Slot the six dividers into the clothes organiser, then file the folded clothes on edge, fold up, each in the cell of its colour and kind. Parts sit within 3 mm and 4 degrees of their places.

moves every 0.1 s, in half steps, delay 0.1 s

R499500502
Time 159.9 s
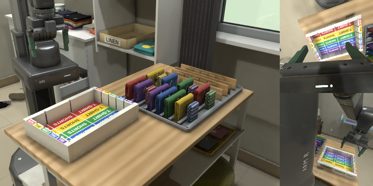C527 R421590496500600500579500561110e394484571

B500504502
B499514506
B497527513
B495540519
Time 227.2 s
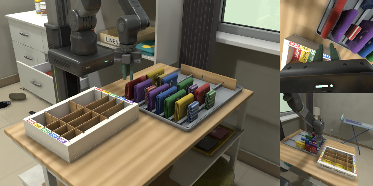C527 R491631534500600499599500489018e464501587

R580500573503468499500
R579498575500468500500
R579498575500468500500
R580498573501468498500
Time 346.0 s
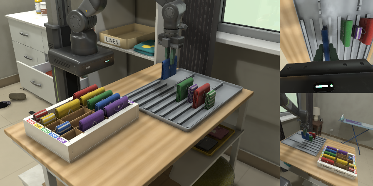C527 R535619558500600500576500435015e480502605

R426476429
R425486426500498500500
R423492426
R422496428
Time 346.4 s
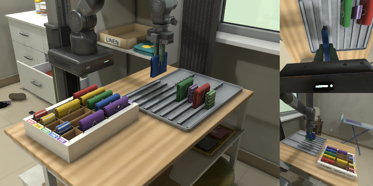C527 R520613543500600500576500435015e471499599

R422498428
R423498426499498502500
R423498426
R422500428
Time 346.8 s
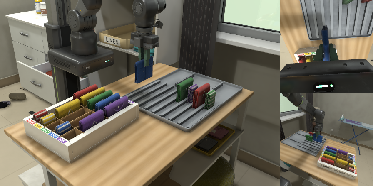C527 R504612526500600500577500436015e465500591

R422500428498498499500
R424498428
R425498426
R425498426
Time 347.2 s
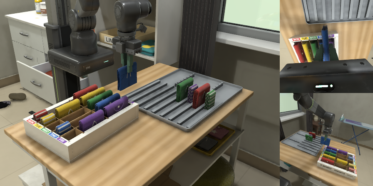C527 R487613509500600500578500437015e459502581

R424498428500498500500
R424500428
R422500428
R424500428
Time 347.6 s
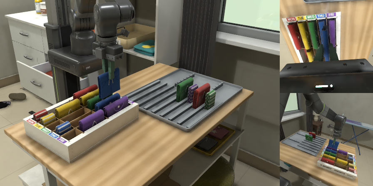C527 R471613493501600501578500437015e453507571

R426504429499498502500
R431508433
R448512449
R467512471
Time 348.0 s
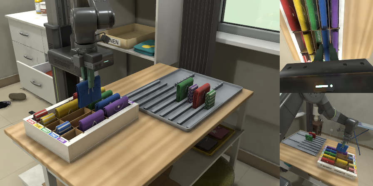C527 R455614477500600501579500438015e446515560

R485506489
hold
R501498503
hold
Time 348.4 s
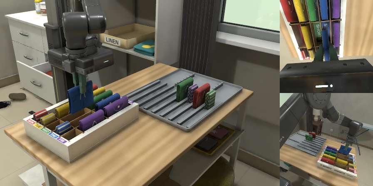C527 R450616472500600500579500438015e445518556

hold
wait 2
R502496505
hold
R500498504
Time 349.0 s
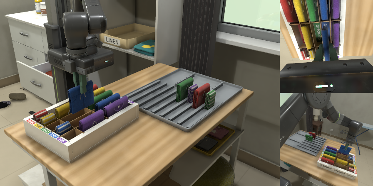C527 R451616472500600500579500438015e445518556

hold
hold
R499516502
R499538502
R499562502
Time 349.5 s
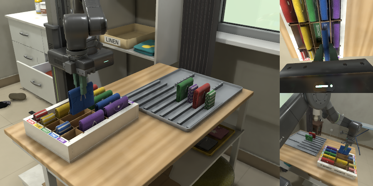C527 R451619472500600500579500438015e445518556

R501578503
R500584504
R500576504
R499554502498500499500
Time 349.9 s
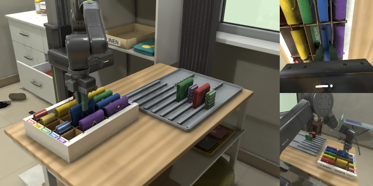C527 R451636473500600501579501438015e446525551

R499532502498500499519
R498514504
hold
hold
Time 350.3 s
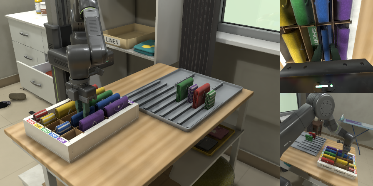C527 R451642473500600500579500438024e447529548

hold
hold
R501478503
R505460504
R522444516
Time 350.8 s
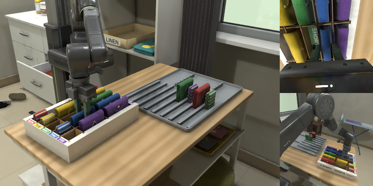C527 R451640473500600500579500438034e447528548

R543438532
R565450547
R578472557500502500500
R585486560
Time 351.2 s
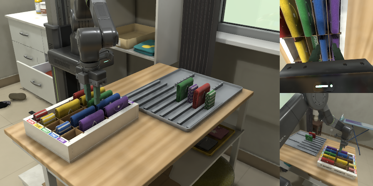C527 R461629480500600500578500438034e450520556

R587492561
R586496563
R586496563500502500500
R586498563
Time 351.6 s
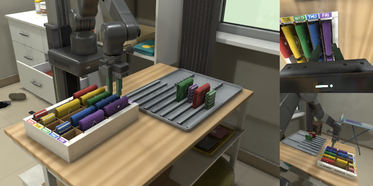C527 R480628493500600500578500437034e459515565

R584498562
R584498562
R586498563501502498500
R587498561
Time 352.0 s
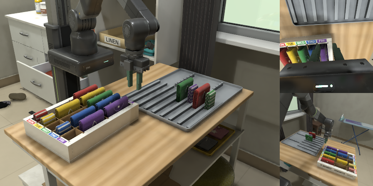C527 R499628507500600500577500437034e468512573

R585498560
R584498562500502500500
R584498562
R585500560
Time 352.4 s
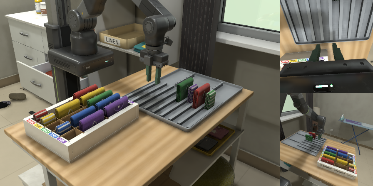C527 R518628520499600500576500435034e477512581

R585500560
R584500562
R585498560501502498500
R583500560
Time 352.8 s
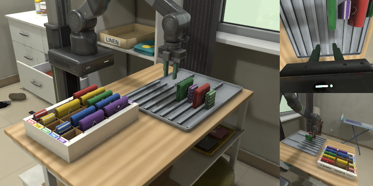C527 R537628534499600500576500435034e486514589

R578502557
R559504545
R540504528
R519502512
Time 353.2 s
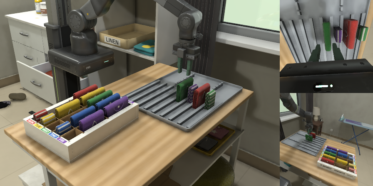C527 R552629545500600500576500435034e494517595

hold
R497498501
hold
hold
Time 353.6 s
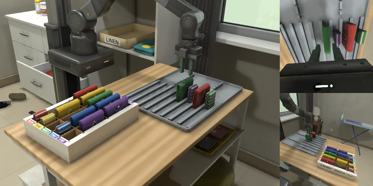C527 R554629546500600500576500435034e495518596

hold
R496498498
R494498498
hold
hold
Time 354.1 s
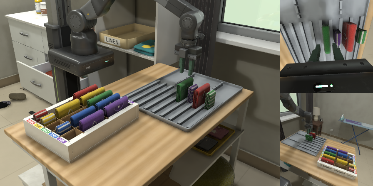C527 R553629545500600500576500435034e495518596

hold
R500516500
R501534498
R500554500
R498560499
